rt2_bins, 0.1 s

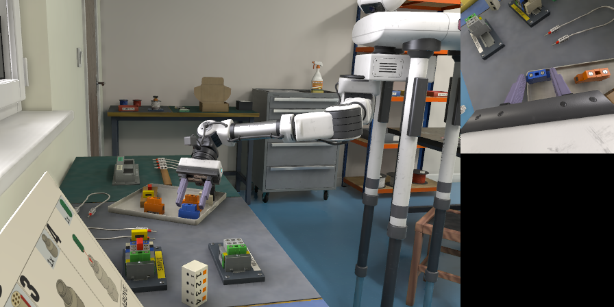R 734 436 48, 14 74 -66, 98 -18 0, 49. Base. Camera 586 1443 396, 5 -98 -21, -100 -6 3

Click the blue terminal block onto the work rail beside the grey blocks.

0 128 128 128 128 128 128 205 128 128 128
